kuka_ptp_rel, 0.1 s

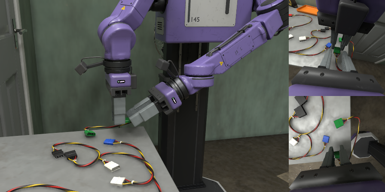R joints 126 -12 -30 111 -132 43 12, 437 -380 852, 0 0 -100, -100 -5 0, 20. L joints 80 -21 58 55 2 -11 97, 434 -340 850, 4 -86 -50, -100 -5 0, 34. Torso joints 758. Camera 1122 -460 1115, -94 20 -28, 21 98 1

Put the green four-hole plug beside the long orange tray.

R: PTP_REL {A1 -0.31, A2 0.68, A3 -0.99, A4 -0.57, A5 -0.35, A6 0.73, A7 0.33}
R: GRIP(0.1)
L: PTP_REL {A1 1.89, A2 1.31, A3 0.16, A4 2.83, A5 0.27, A6 0.89, A7 0.22}
